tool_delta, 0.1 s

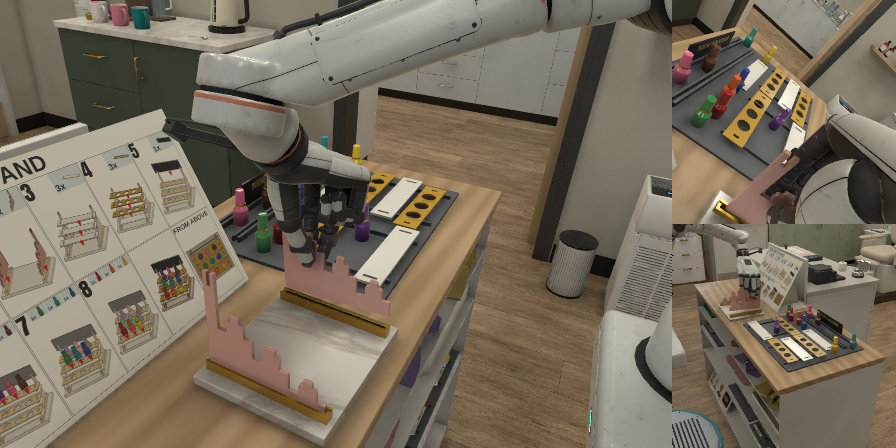R -18 391 624, 8 100 1, 48 -5 88, 0, tips 21 56 176, 33 76 178, 9 76 178, -15 61 79, -31 60 72. Base. Camera 509, 2 49 87, 100 -4 0

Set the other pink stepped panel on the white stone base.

R501501502499501502500t503523491i498487495m499489494r500500500l501500500 B500500500
